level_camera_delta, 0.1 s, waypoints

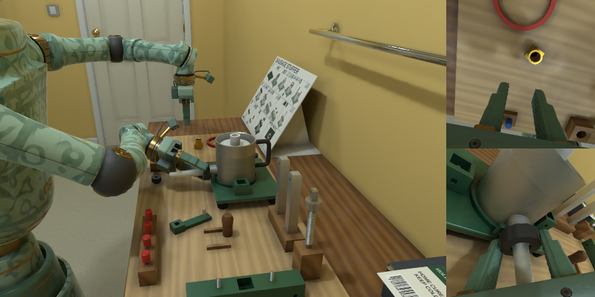R -57 417 822, 90 33 -29, 9 -79 -61, 47. L -125 372 1112, -1 100 0, 14 0 -99, 30. Base. Camera 485, 0 39 92, 100 1 0

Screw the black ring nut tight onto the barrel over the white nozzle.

R500500500533500506496 L500500500501500499500 B500500500
